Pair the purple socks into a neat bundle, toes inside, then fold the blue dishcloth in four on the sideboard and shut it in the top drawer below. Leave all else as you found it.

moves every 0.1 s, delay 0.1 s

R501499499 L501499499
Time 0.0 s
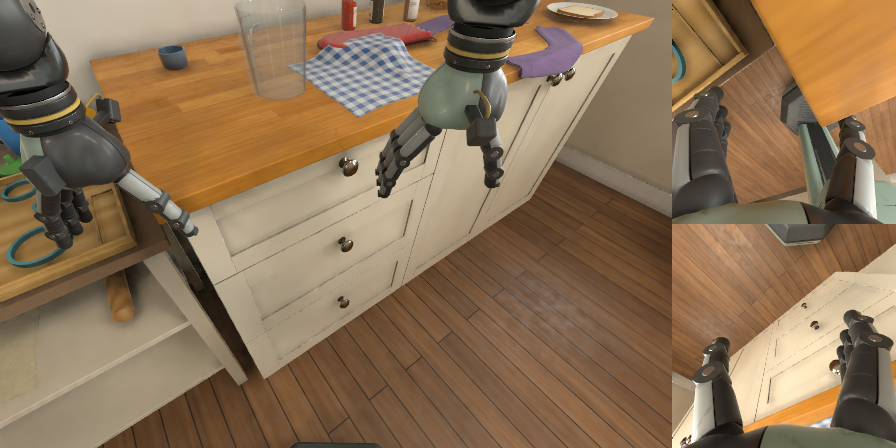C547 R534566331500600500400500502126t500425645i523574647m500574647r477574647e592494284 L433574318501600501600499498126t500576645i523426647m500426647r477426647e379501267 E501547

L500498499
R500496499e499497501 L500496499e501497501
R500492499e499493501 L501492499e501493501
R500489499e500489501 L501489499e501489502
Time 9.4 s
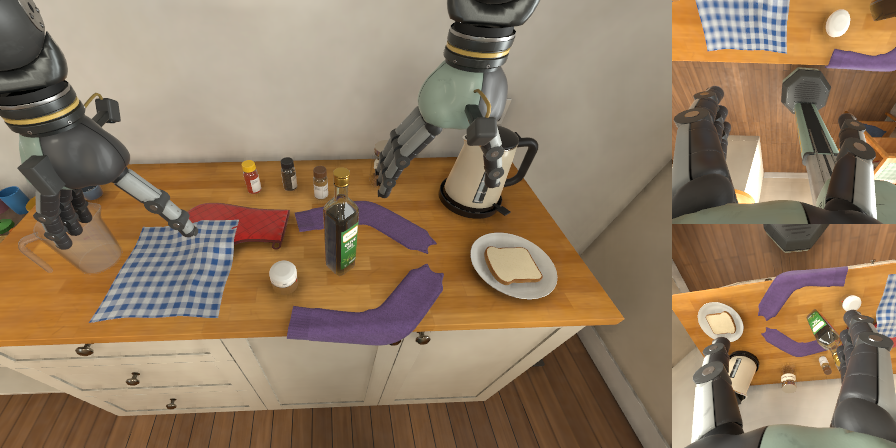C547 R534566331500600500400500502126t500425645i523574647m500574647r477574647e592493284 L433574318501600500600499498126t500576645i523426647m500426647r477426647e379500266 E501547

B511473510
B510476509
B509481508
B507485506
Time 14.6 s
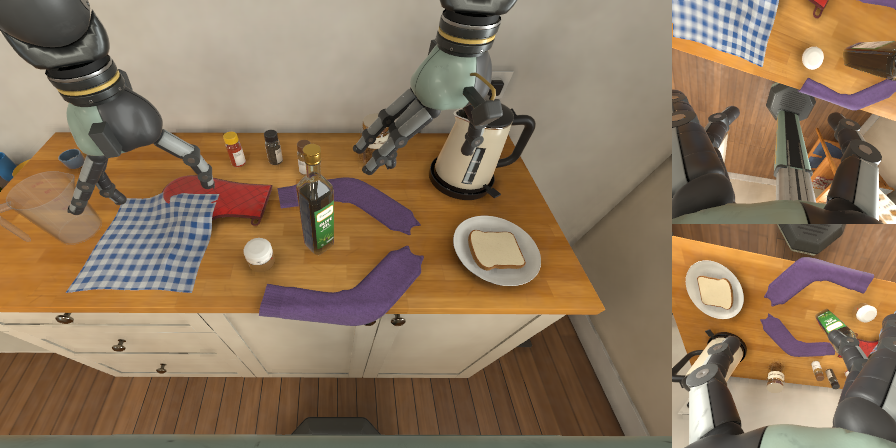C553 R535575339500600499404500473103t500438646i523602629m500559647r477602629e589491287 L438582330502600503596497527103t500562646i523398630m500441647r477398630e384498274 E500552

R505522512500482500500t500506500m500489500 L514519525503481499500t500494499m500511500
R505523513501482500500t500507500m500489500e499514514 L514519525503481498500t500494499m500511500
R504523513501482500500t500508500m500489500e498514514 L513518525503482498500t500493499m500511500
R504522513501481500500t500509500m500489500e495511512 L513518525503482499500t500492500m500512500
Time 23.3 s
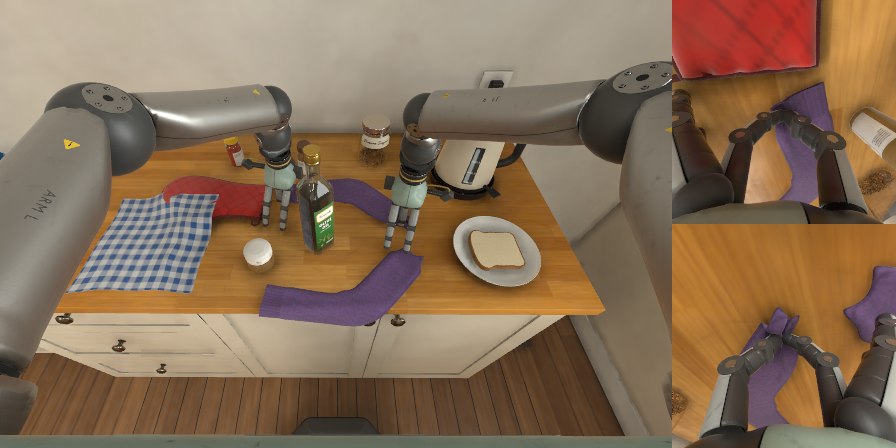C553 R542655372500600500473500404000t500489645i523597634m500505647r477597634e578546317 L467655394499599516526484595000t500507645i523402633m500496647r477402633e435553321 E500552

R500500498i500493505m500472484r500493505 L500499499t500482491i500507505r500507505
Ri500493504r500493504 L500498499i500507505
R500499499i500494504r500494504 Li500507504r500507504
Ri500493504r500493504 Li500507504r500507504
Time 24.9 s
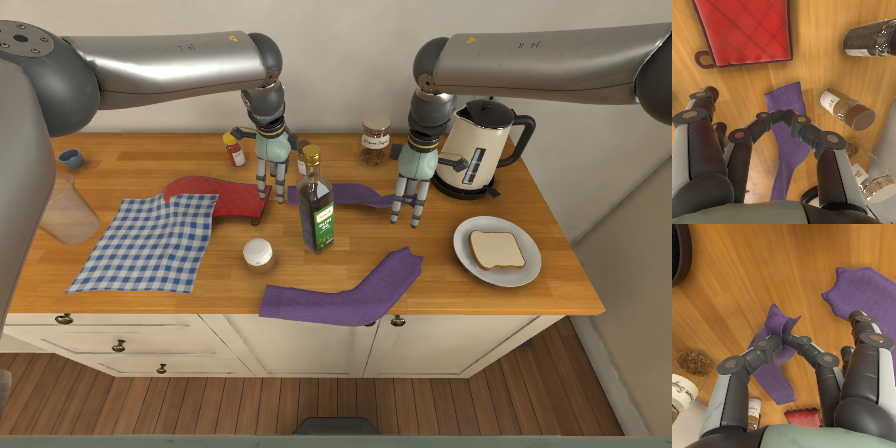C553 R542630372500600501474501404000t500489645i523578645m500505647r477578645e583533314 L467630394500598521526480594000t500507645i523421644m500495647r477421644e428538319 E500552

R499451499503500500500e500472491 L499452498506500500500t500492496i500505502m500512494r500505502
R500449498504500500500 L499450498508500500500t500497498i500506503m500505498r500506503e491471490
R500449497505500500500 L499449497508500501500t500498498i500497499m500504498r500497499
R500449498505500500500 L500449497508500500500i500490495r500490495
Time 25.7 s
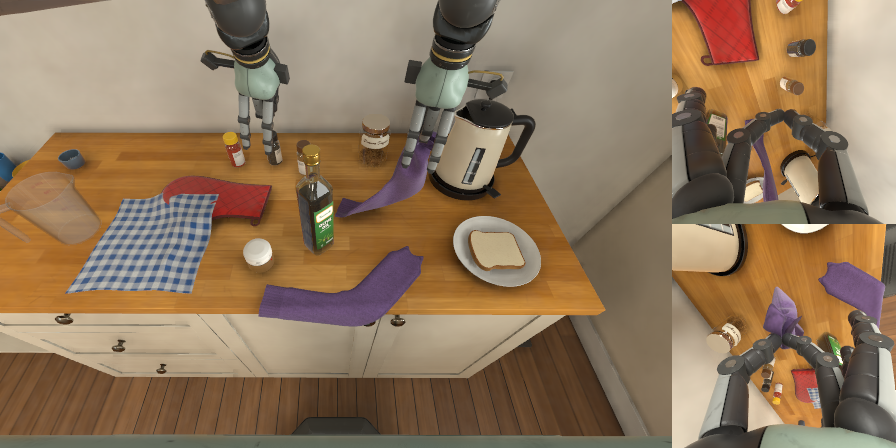C553 R542587372500599514474513404000t500488645i523578645m500505647r477578645e586507302 L467587394500591542526459587000t500508645i523411639m500494647r477411639e418514309 E500552

R500449498505500499500e490473482 L500450498508500500500i500499499
R501449498505500499500e490478485 L500450498508500500500
R500451499505500500500e488477483 L500451498508500500500t500497499
R500456499504500500500e486477482 L500456498507500500500
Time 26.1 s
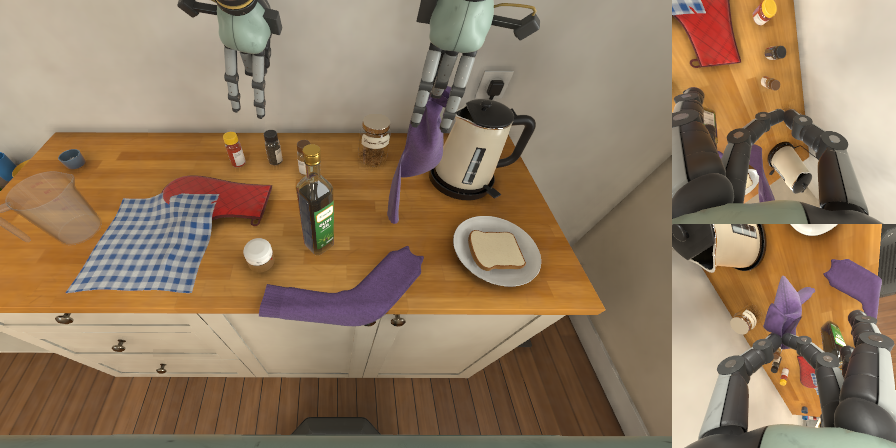C553 R542565372500598522474521406000t500488646i523578645m500505647r477578645e583495294 L467565394501585553526448582000t500508645i523410638m500494647r477410639e416504303 E500552

R500464498504500500500e488484487 L500465499506500500500m500504498
R500475498e492492493 L500476499504500500500t500497498e505489493
R500488499501500500500 L500488499502500500500
R500497500
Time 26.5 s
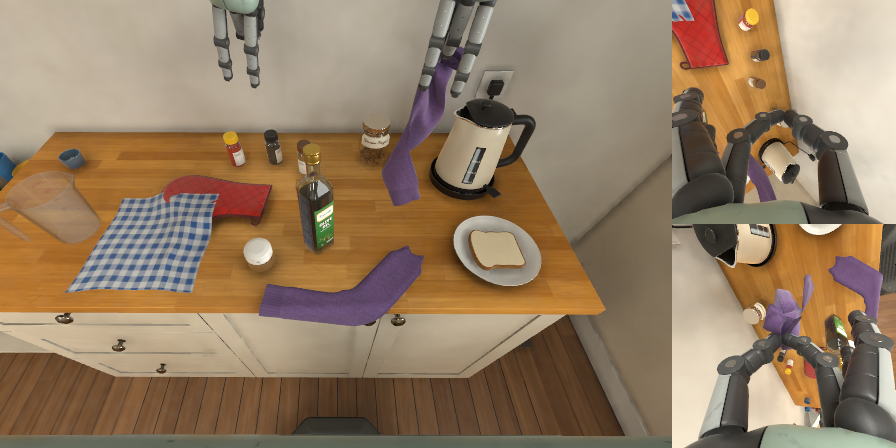C553 R542551372500597526474525407000t500488646i523578645m500505647r477578645e579487287 L467551394501580560526442577000t500508645i523410638m500494647r477410639e416498299 E500552

hold
L500499499
hold
hold
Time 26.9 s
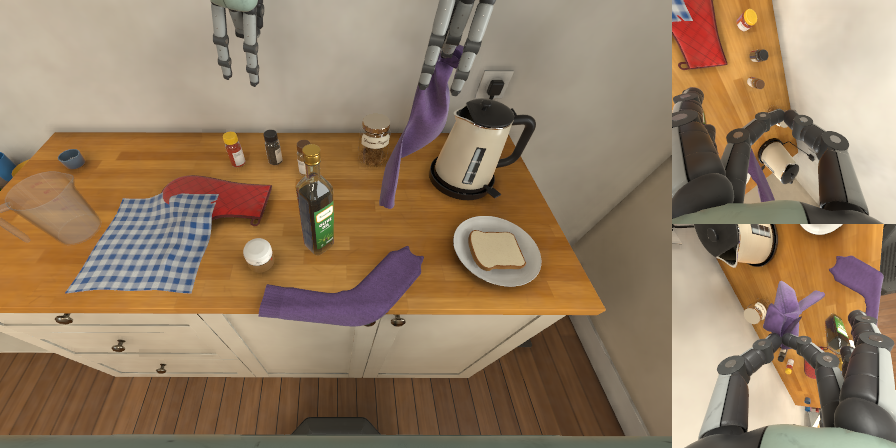C553 R542551372500597526474525407000t500488646i523578645m500505647r477578645e579487287 L467551394501580560526442577000t500508644i523410638m500494647r477410639e415497297 E500552

hold
R500499498 Lt500498498m500503498
hold
Lt500498499
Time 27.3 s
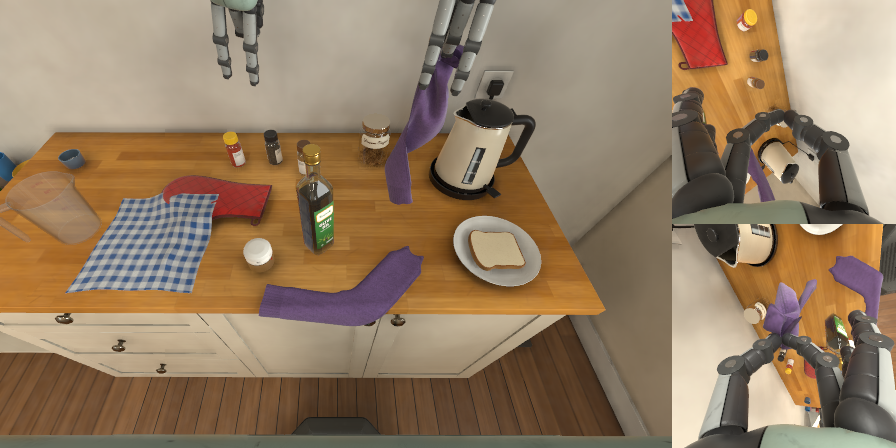C553 R542551372500597526474525407000t500488646i523578645m500505647r477578645e579487287 L467551394501580560526442577000t500508644i523410638m500494646r477410639e415497298 E500552

hold
hold
hold
hold
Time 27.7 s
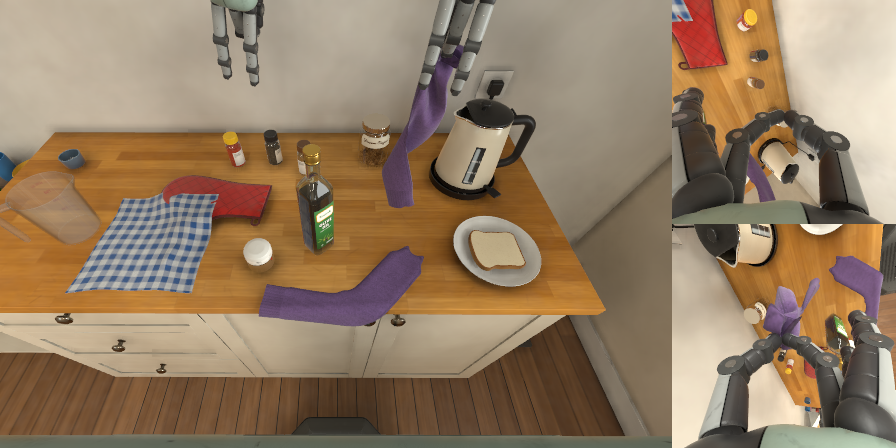C553 R542551372500597526474525407000t500488646i523578645m500505647r477578645e579487287 L467551394501580560526442577000t500509644i523410638m500494646r477410639e415497298 E500552

hold
hold
hold
hold
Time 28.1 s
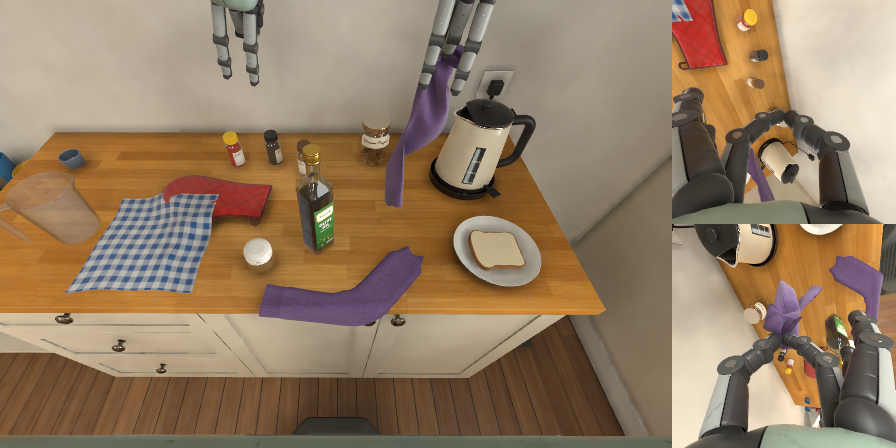C553 R542551372500597526474525407000t500488646i523578645m500505647r477578645e579487287 L467551394501580560526442577000t500509644i523410638m500494646r477410639e415497298 E500552

hold
hold
hold
hold
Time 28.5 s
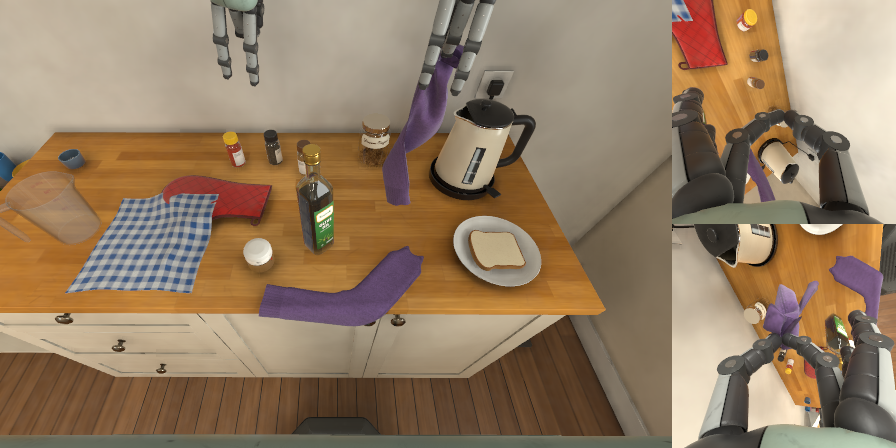C553 R542551372500597526474525407000t500488646i523578645m500505647r477578645e579487287 L467551394501580560526442577000t500509644i523410638m500494646r477410639e415497298 E500552

hold
hold
hold
hold
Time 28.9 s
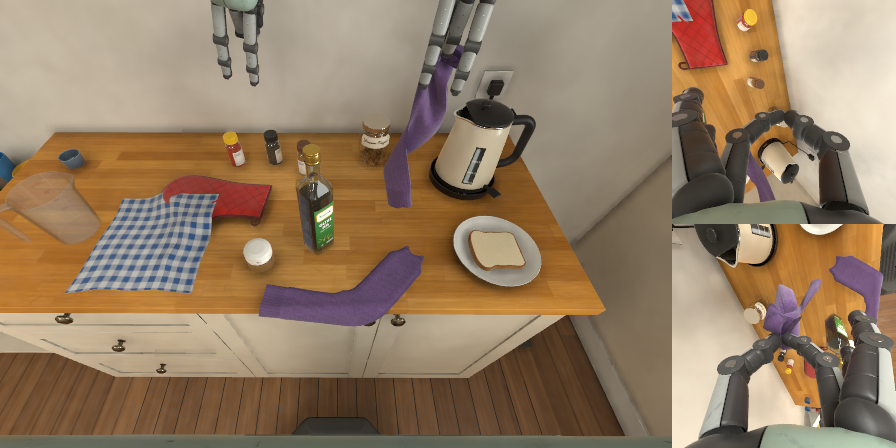C553 R542551372500597526474525407000t500488646i523578645m500505647r477578645e579487287 L467551394501580560526442577000t500509644i523410638m500494646r477410639e415497298 E500552

hold
hold
hold
hold
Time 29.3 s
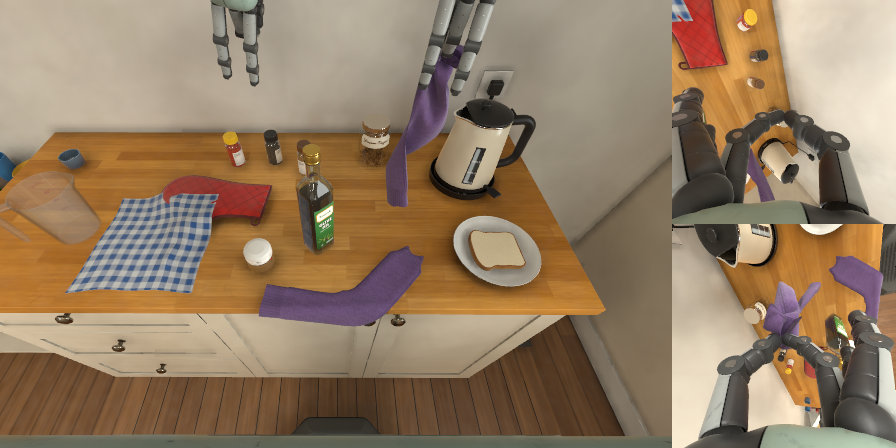C553 R542551372500597526474525407000t500488646i523578645m500505647r477578645e579487287 L467551394501580560526442577000t500509644i523410638m500494646r477410639e415497298 E500552

hold
hold
hold
hold
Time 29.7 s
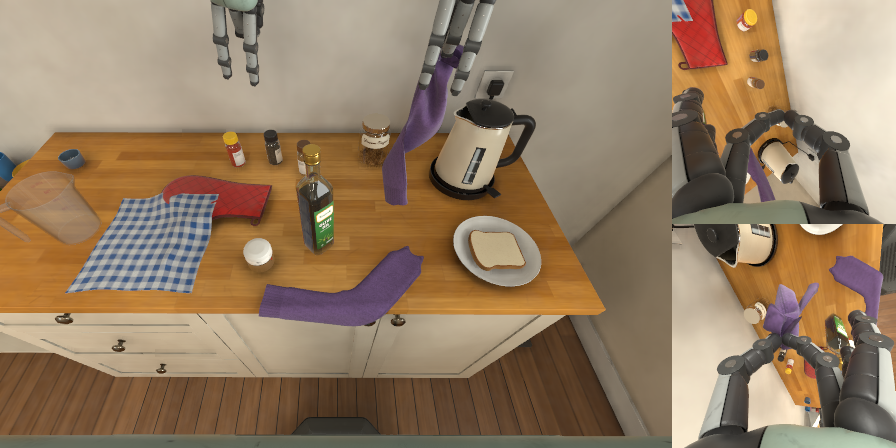C553 R542551372500597526474525407000t500488646i523578645m500505647r477578645e579487287 L467551394501580560526442577000t500509644i523410638m500494646r477410639e415497298 E500552

hold
hold
hold
hold
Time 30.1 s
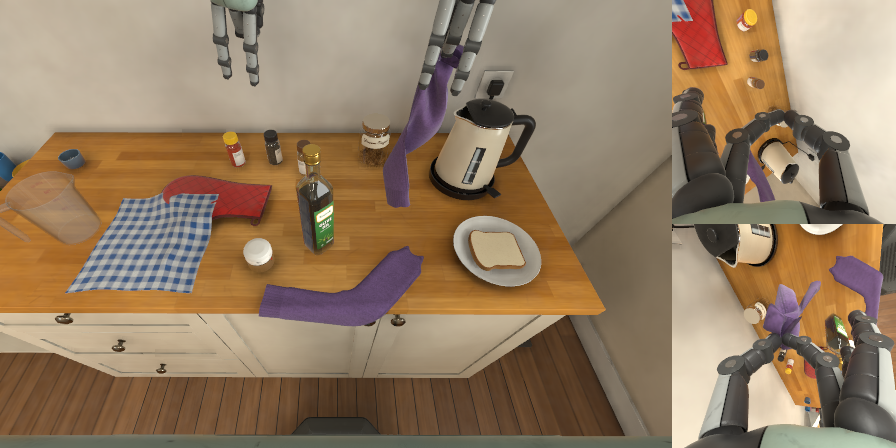C553 R542551372500597526474525407000t500488646i523578645m500505647r477578645e579487287 L467551394501580560526442577000t500509644i523410638m500494646r477410639e415497298 E500552

hold
hold
hold
hold
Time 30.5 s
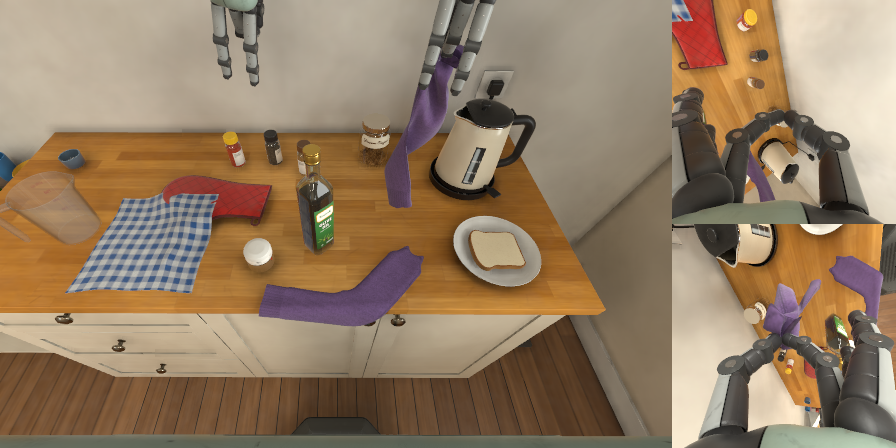C553 R542551372500597526474525407000t500488646i523578645m500505647r477578645e579487287 L467551394501580560526442577000t500509644i523410638m500494646r477410639e415497298 E500552

hold
hold
hold
hold
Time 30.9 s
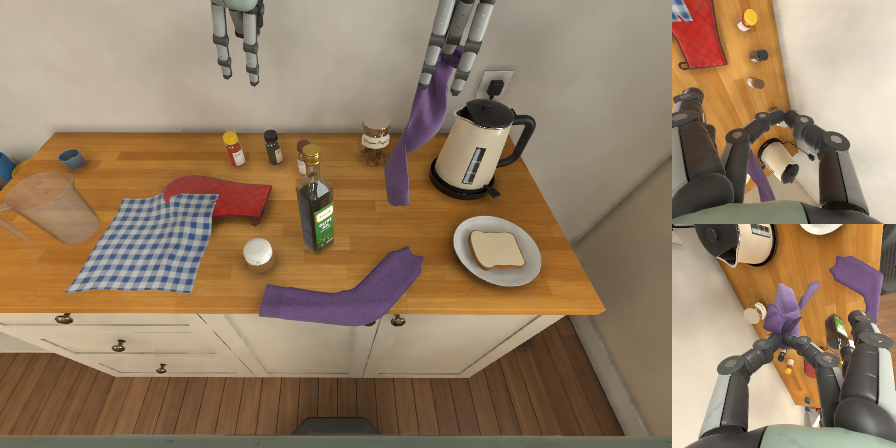C553 R542551372500597526474525407000t500488646i523578645m500505647r477578645e579487287 L467551394501580560526442577000t500509644i523410638m500494646r477410639e415497298 E500552

hold
hold
hold
hold
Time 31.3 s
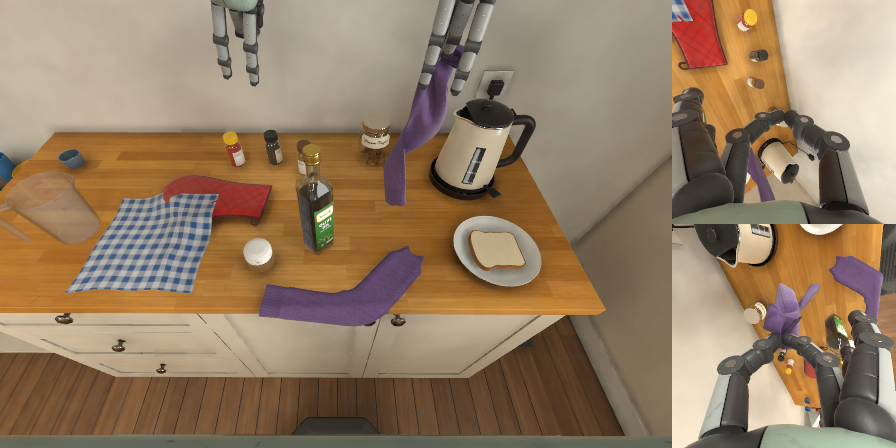C553 R542551372500597526474525407000t500488646i523578645m500505647r477578645e579487287 L467551394501580560526442577000t500509644i523410638m500494646r477410639e415497298 E500552

hold
hold
hold
hold
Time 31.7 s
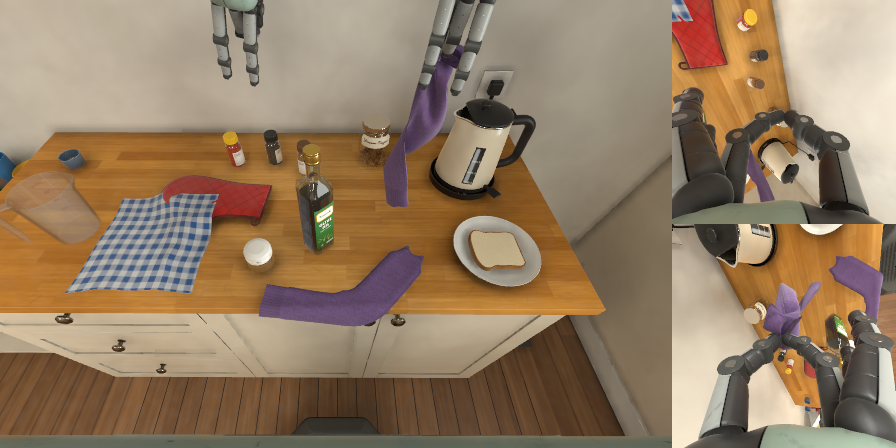C553 R542551372500597526474525407000t500488646i523578645m500505647r477578645e579487287 L467551394501580560526442577000t500509644i523410638m500494646r477410639e415497298 E500552

hold
hold
hold
hold
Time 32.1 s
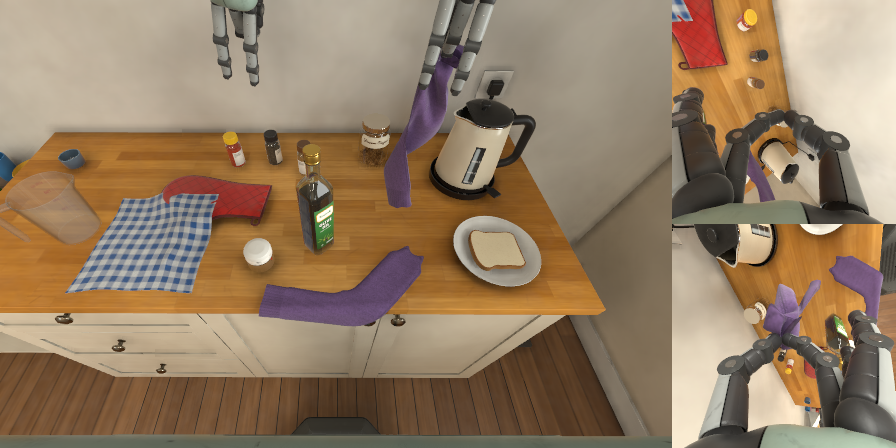C553 R542551372500597526474525407000t500488646i523578645m500505647r477578645e579487287 L467551394501580560526442577000t500509644i523410638m500494646r477410639e415497298 E500552

hold
R499499495500504501500 L500505490498498499500
R499500490500508501500 L500512480495496498500t500502500i500498499m500498500r500497498e499497497
R498500485499512501500e498497497 L500519471493494497500t500515501i500493495m500485502r500493495e497495495
R498500482498516502500e496495495 L500523464491493496500t500524501i500490493m500473502r500489492e494498496
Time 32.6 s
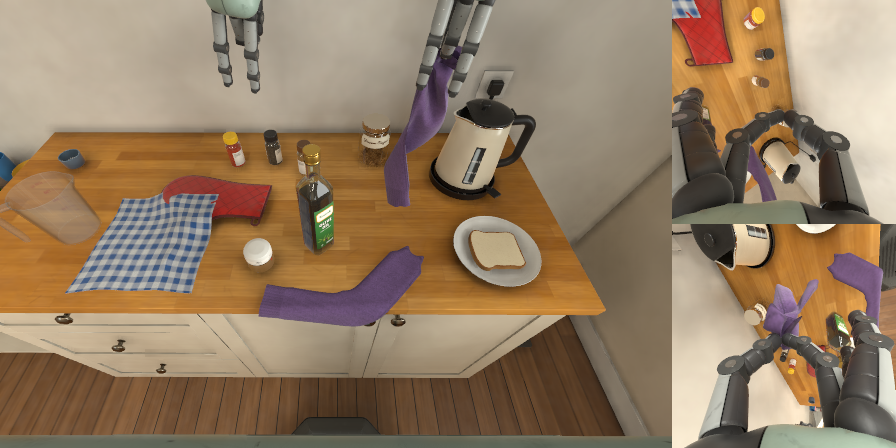C553 R542551370501597526468525408000t500488646i523578645m500505647r477578645e580487286 L467554390500582557523445580000t500509644i523409638m500494646r477410638e415497296 E500552

R497501481498518503500e497496496 L499526460489492495500t500525500i500490492m500474500r500490492e493498495
R496501481498519503500e497496496 L499527460489492495500m500483499e493500496
R496501482498519502500e495495495 L500527460488492495500t500509499m500493499e490505500
R497501482498518502500e496496496 L500527461488492495500i500497497r500497497e489507501
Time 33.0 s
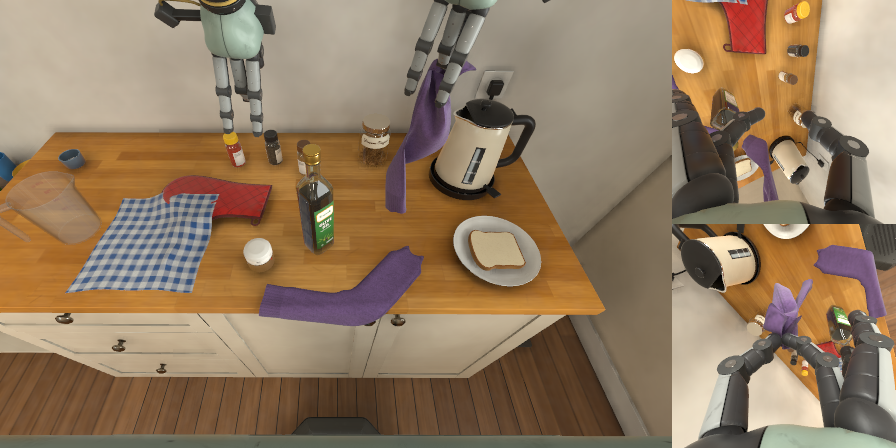C553 R541552363503597523445521419000t500488646i523578645m500505647r477578645e580484284 L467565374500590545510456589046t500532645i523399631m500468647r477399631e411495294 E500552

R497501482498518503500e496495494 L500526462489492495500t500501500e491502497
R497501482498518503500e497495494 L500526461489492495500e490503497
R498500481498518503500e499498497 L500526459488492495500m500501500e487508500
R498500481498518503500e499497497 L500526461489492495500t500499500e486513503
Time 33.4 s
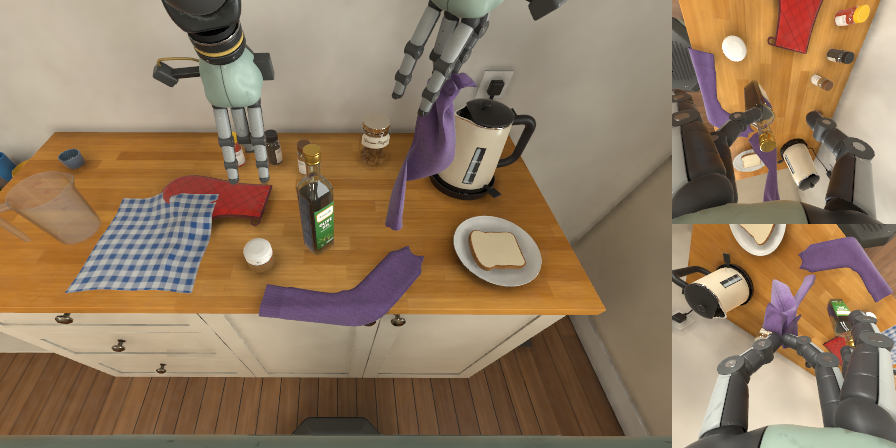C553 R539552356506598519424516437000t500488646i523578645m500504647r477578645e579482280 L467577357503596529495471596052t500536645i523400631m500466647r477400632e406497292 E500552

R497501482497518502500e497496495 L500527462489492495500e485515504
R497501482497518502500e498497497 L500527462489492495500e484516503
R497501482498518502500e502500498 L500527461488492494500e483518503
R497501481498518503500e502499497 L502526463490492494500
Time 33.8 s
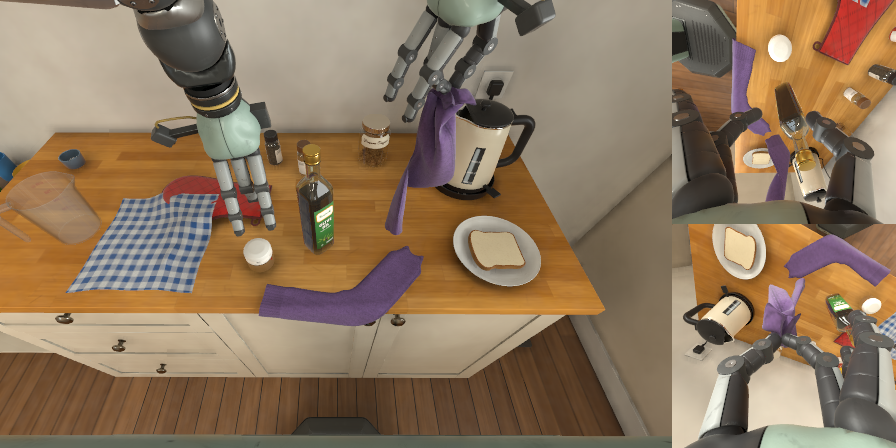C553 R538553349507599514411512457000t500488646i523578645m500504647r477578645e579480278 L467588342507599516483486598051t500535645i523399631m500467647r477400631e398503293 E500552

R496501480498518503500e500497494 L509526467492493493500
R495501481498518503500e501498497 L517523476496494491500e487526508
R493501482498518503500 L527520485501495489500
R491501482498518502500 L535519493504495487500
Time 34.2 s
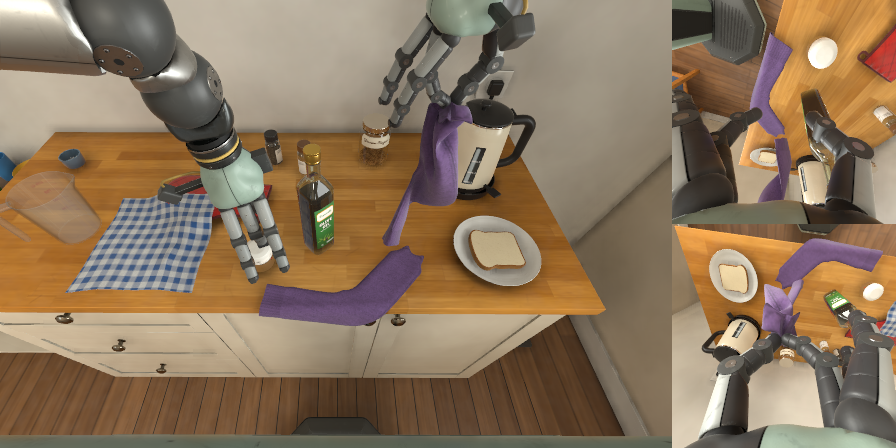C552 R536554340506599509401507486000t500488646i523578645m500504647r477578645e581479275 L471601327517598504471502596051t500535645i523399631m500467647r477400631e392512295 E500552

R491501482498518502500e498498497 L538517497506495486500
R491501482498518503500e499497495 L540517498507495485500
R490501481498518503500e502500499 L541517498507495485500
R490501480498518503500 L542517499508496485500
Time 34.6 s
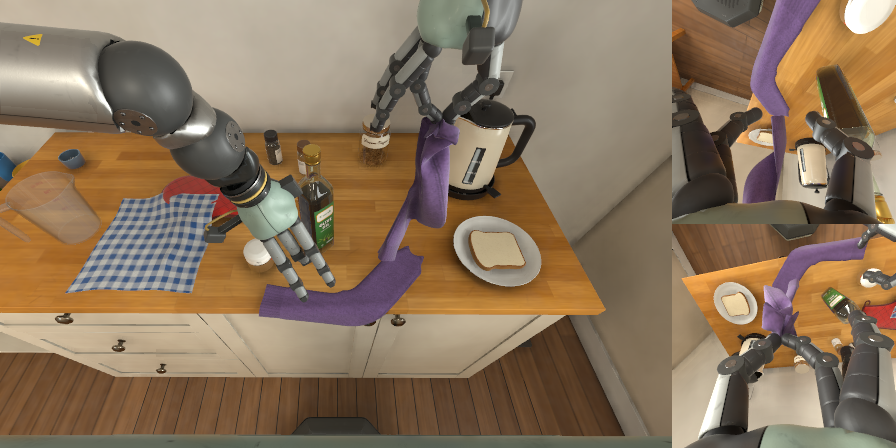C553 R532554333505600505401504513000t500488646i523578645m500504647r477578645e582479274 L487609325536592513464501593050t500535645i523399631m500467647r477400631e391522300 E500552

R491501482497518503500 L541517499508496485500
R491501483497517503500e503501500 L540517499508495485500e510529515
R492501486498514502500e501498495 L533514499506496488500
R494500488499511501500e501499496 L524509499505497491500
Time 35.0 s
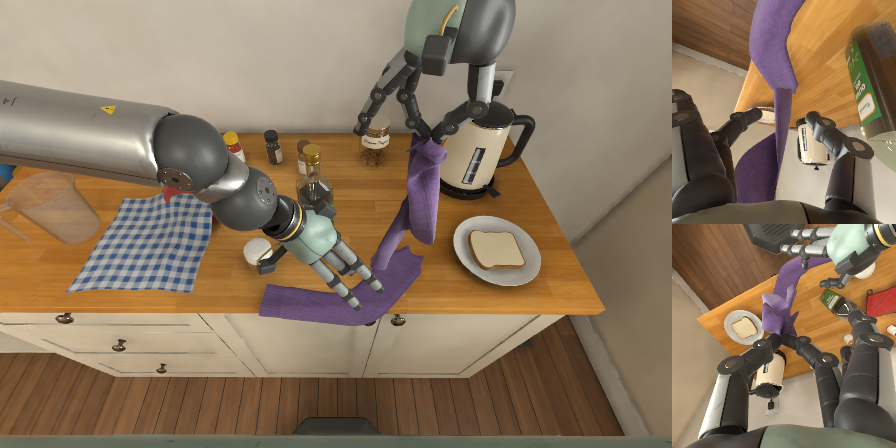C553 R527555325501600501408501539000t500488646i523578645m500504647r477578645e584480274 L505617325554580525457501590050t500535645i523399631m500467647r477400631e396534307 E500552

R497499492499506501500 L513504499
hold
hold
hold
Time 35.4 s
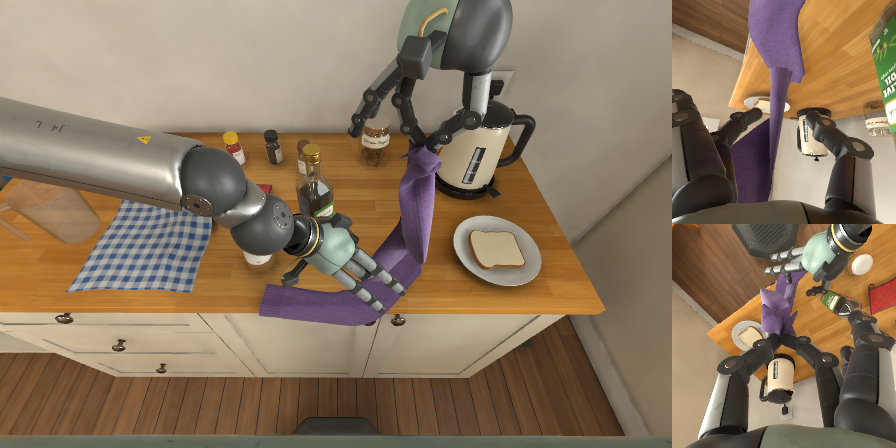C553 R526555323500600500412500548000t500488646i523578645m500504647r477578645e584479273 L512619325559575530454500589050t500535645i523399631m500467647r477400631e399539310 E500552

hold
R500500498501500500500
L501500499
hold
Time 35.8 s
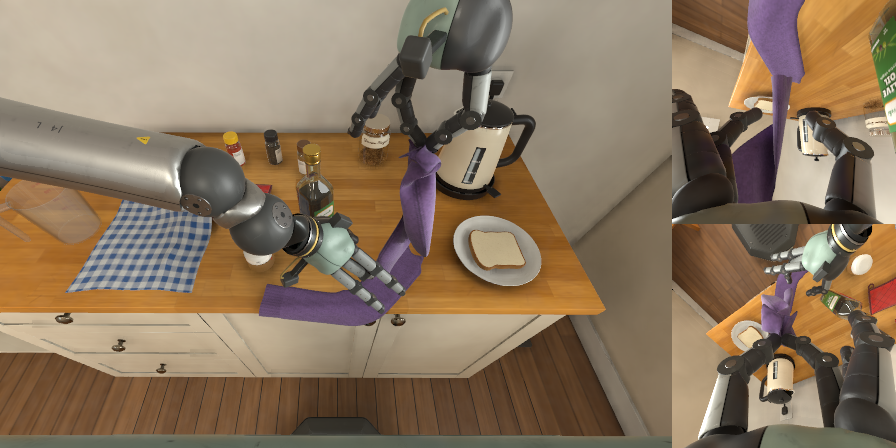C553 R526555323500600500412500548000t500488646i523578645m500504647r477578645e585479273 L512619325559575530454500589050t500535645i523399631m500467647r477400631e398539310 E500552

L501500499
hold
hold
hold
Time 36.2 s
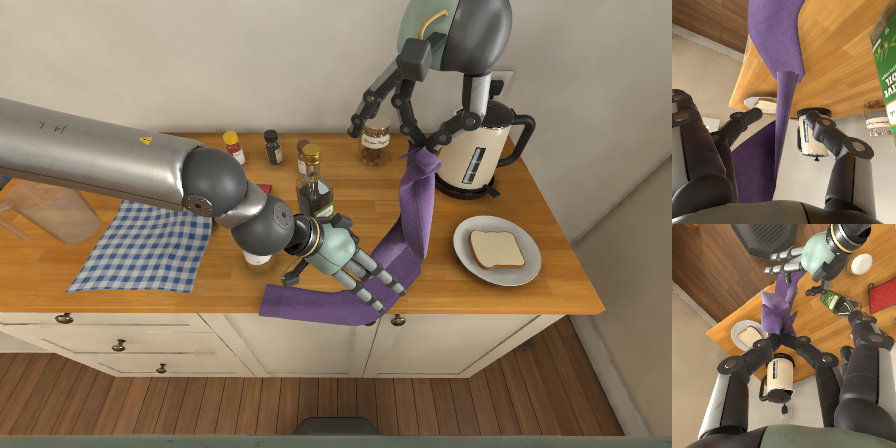C553 R525555323500600500412500548000t500488646i523578645m500504647r477578645e585479273 L512619325559575530454500589050t500535645i523399631m500467647r477400631e399539310 E500552

hold
hold
hold
hold
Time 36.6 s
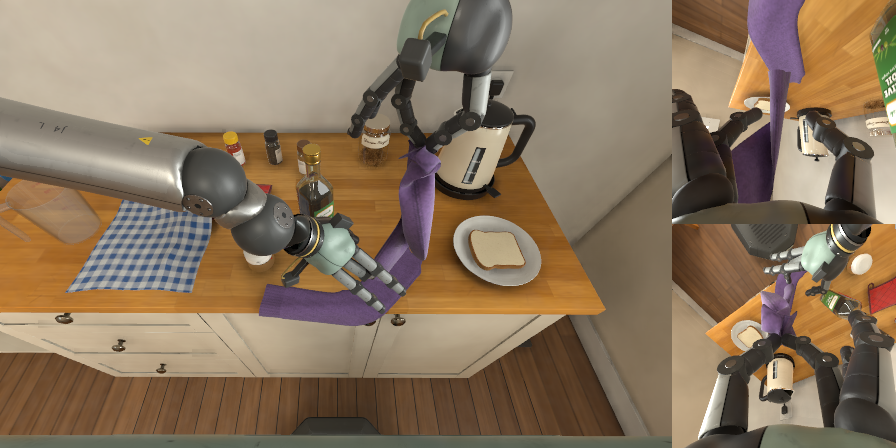C553 R526555323500600500412500548000t500488646i523578645m500504647r477578645e585479273 L512619325559575530454500589050t500535645i523399631m500467647r477400631e399539310 E500552

hold
hold
hold
hold
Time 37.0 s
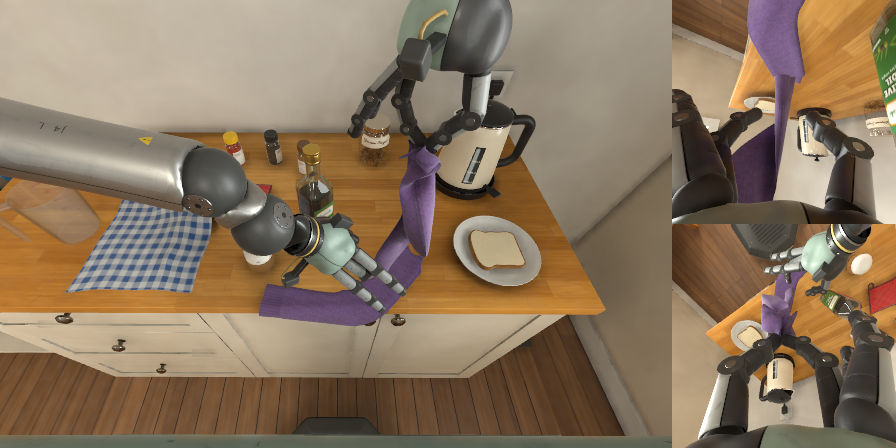C553 R526555323500600500412500548000t500488646i523578645m500504647r477578645e585479273 L512619325559575530454500589050t500535645i523399631m500467647r477400631e399539310 E500552

hold
hold
hold
hold
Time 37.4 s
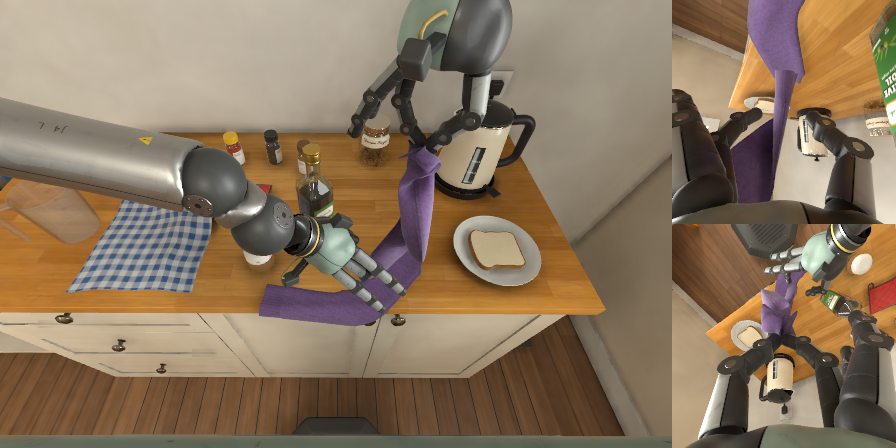C553 R526555323500600500412500548000t500488646i523578645m500504647r477578645e585479273 L512619325559575530454500589050t500535645i523399631m500467647r477400631e399539310 E500552

hold
hold
hold
hold
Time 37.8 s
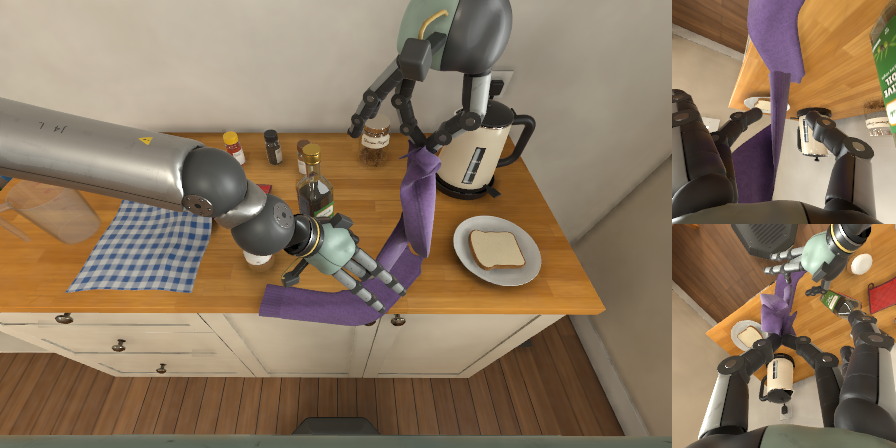C553 R526555323500600500412500548000t500488646i523578645m500504647r477578645e585479273 L512619325559575530454500589050t500535645i523399631m500467647r477400631e399539310 E500552

hold
hold
hold
hold
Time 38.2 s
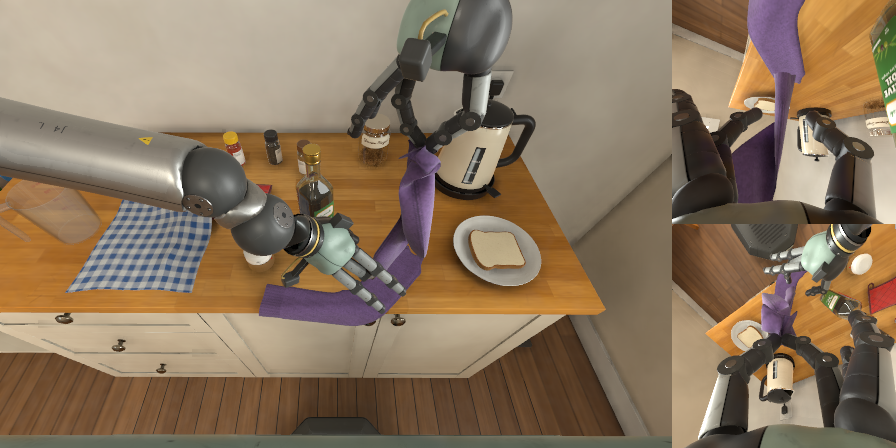C553 R526555323500600500412500548000t500488646i523578645m500504647r477578645e585479273 L512619325559575530454500589050t500535645i523399631m500467647r477400631e399539310 E500552

hold
hold
hold
hold
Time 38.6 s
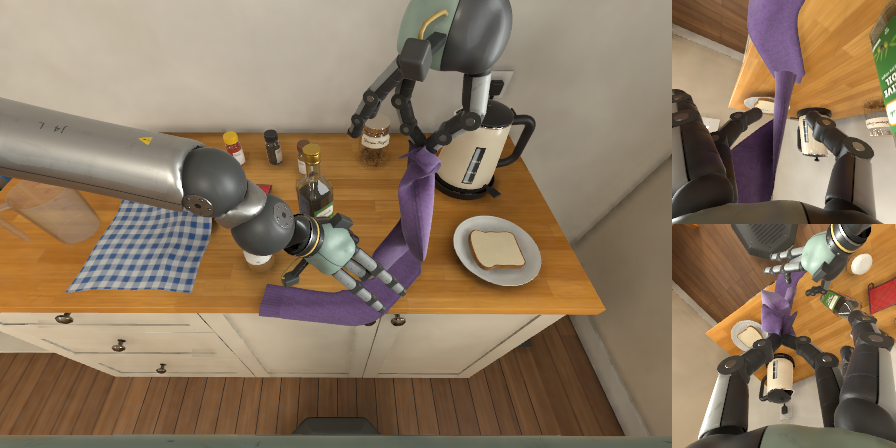C553 R526555323500600500412500548000t500488646i523578645m500504647r477578645e585479273 L512619325559575530454500589050t500535645i523399631m500467647r477400631e399539310 E500552

hold
hold
hold
hold
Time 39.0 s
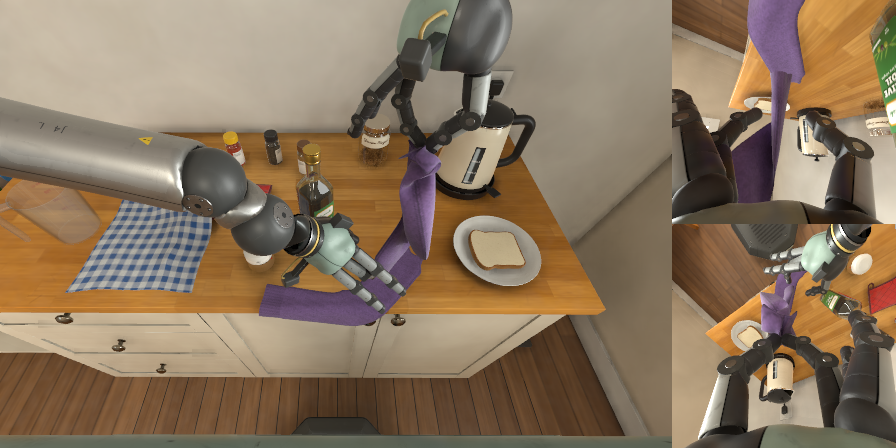C553 R526555323500600500412500548000t500488646i523578645m500504647r477578645e585479273 L512619325559575530454500589050t500535645i523399631m500467647r477400631e399539310 E500552

hold
hold
hold
hold
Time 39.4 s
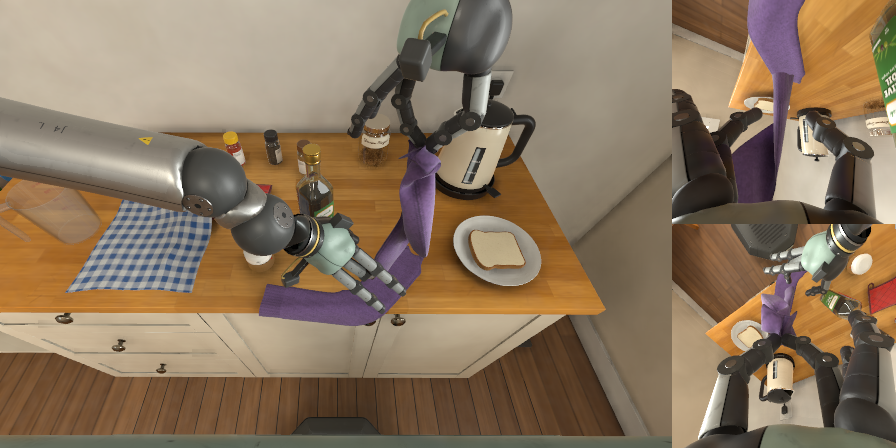C553 R526555323500600500412500548000t500488646i523578645m500504647r477578645e585479273 L512619325559575530454500589050t500535645i523399631m500467647r477400631e399539310 E500552

hold
hold
hold
hold
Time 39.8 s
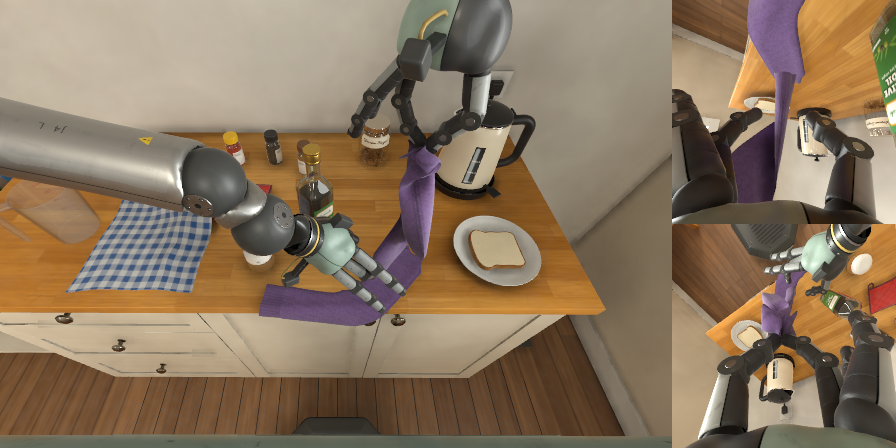C553 R526555323500600500412500548000t500488646i523578645m500504647r477578645e585479273 L512619325559575530454500589050t500535645i523399631m500467647r477400631e399539310 E500552

hold
hold
hold
hold
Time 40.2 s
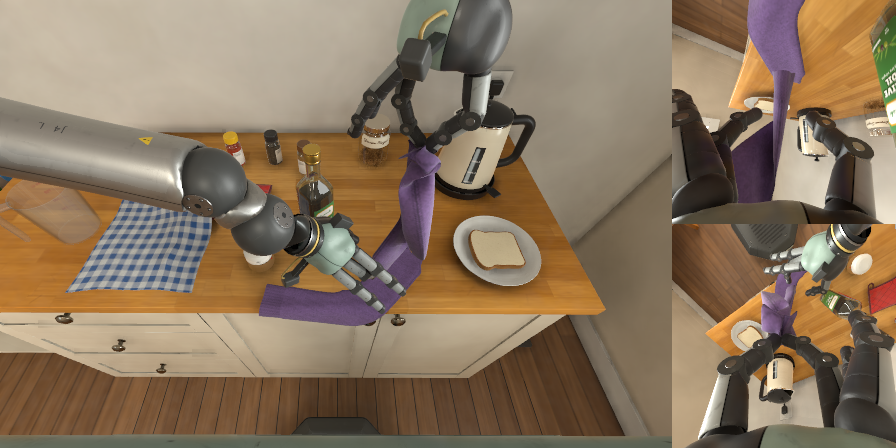C553 R526555323500600500412500548000t500488646i523578645m500504647r477578645e585479273 L512619325559575530454500589050t500535645i523399631m500467647r477400631e399539310 E500552

hold
hold
L504506500
L508512502
L511515504
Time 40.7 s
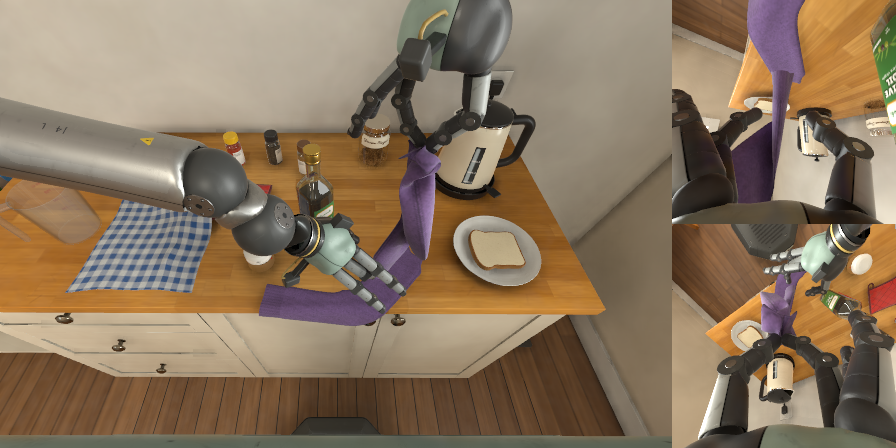C553 R526555323500600500412500548000t500488646i523578645m500504647r477578645e585479273 L512620325559575530454500589050t500535645i523399631m500467647r477400631e399540311 E500552

R501499499 L512516504
L511517503
L511516503501500499500
L510516503
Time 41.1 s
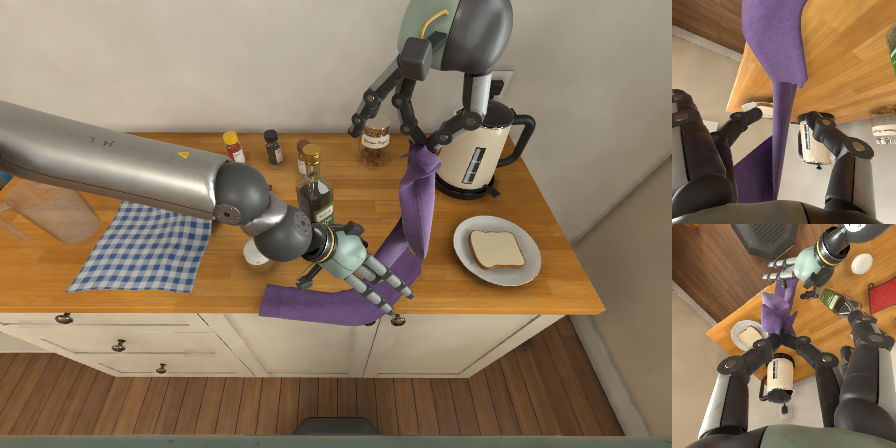C553 R526555323500600500412500548000t500488646i523578645m500504647r477578645e585479272 L517628327559575530454500589050t500535645i523399631m500467647r477400631e404546314 E500552

L509514503
L505508502500500500500
hold
hold
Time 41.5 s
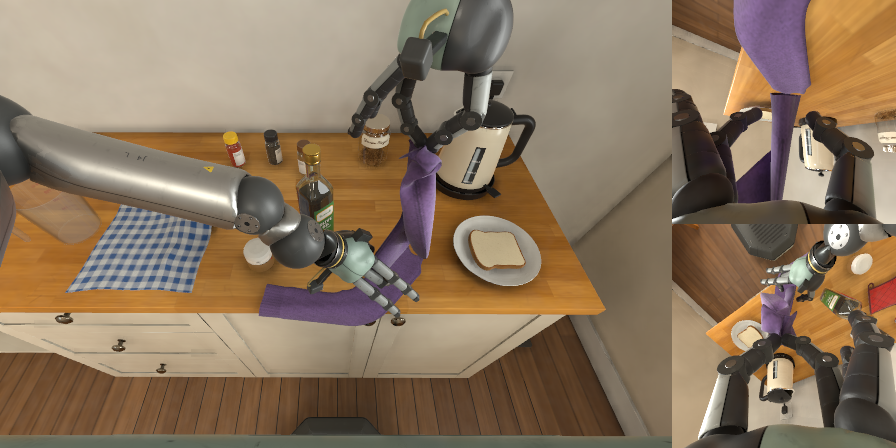C553 R526555323500600500412500548000t500488646i523578645m500504647r477578645e585479272 L521634329559575530455500589050t500535645i523399631m500467647r477400631e408551315 E500552

Lt500499501i500498498m500502500r500498498
Lt500496501m500505500
Lt500495500m500505500
Lt500495500m500506500r500497497
